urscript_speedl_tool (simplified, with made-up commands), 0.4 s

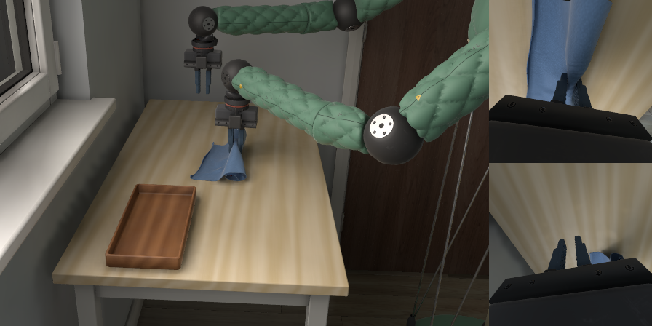R -111 545 1695, 0 100 0, 100 0 -7, 18. L -5 634 1447, -1 100 0, 100 1 -10, 14. Base. Camera 677, 1 42 91, 100 -3 0

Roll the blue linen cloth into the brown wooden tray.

right: speedl(in_tool([0.000, 0.000, 0.000, 0.00, 0.00, 0.00]), a=5)
right: rq_move(213)
left: speedl(in_tool([-0.057, -0.012, -0.192, 0.01, 0.00, 0.00]), a=5)
left: rq_move(238)
set_base([0.000, 0.000, 0.000])
